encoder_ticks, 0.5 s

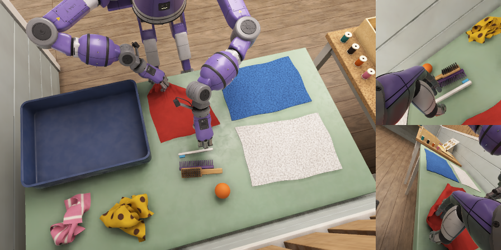R joints 116 63 -126 139 35 -35 39, 329 -108 24, 0 0 -100, 51 86 0, 40, tips 15 19 124, 21 74 125, 4 75 125, -13 75 122. L joints 107 14 -89 71 47 -66 66, 656 -2 77, 0 0 -100, -100 1 0, 29, tips 15 -25 124, 21 -69 125, 4 -69 125, -12 -69 121. Torso joints 404. Base. Camera 955 -135 1040, -36 10 -93, 25 97 1
3373,2770,616,3633,2450,1653,2491,40,15,19,124,21,74,125,4,75,125,-13,75,122,3264,2208,1031,2859,2578,1294,2799,29,15,-25,124,21,-69,125,4,-69,125,-12,-69,121,404,0,0,2048

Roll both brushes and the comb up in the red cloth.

3448,2782,628,3651,2546,1628,2471,40,15,19,124,21,74,125,4,75,125,-13,75,122,3267,2278,1029,2930,2612,1343,2709,35,15,-22,124,21,-72,125,4,-72,125,-12,-72,121,404,0,0,2048
